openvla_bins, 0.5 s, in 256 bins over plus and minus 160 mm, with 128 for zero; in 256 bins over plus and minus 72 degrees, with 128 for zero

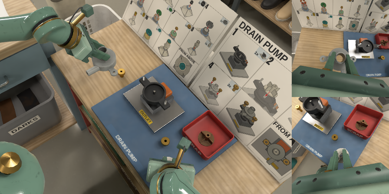R 66 181 748, 6 -4 100, 99 14 -6, 15. L -132 -138 822, 53 17 83, 44 78 -44, 30. Base. Camera 831, 2 -50 -87

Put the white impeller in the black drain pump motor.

119 59 126 128 128 128 0 128 128 128 128 128 128 48 128 128 128
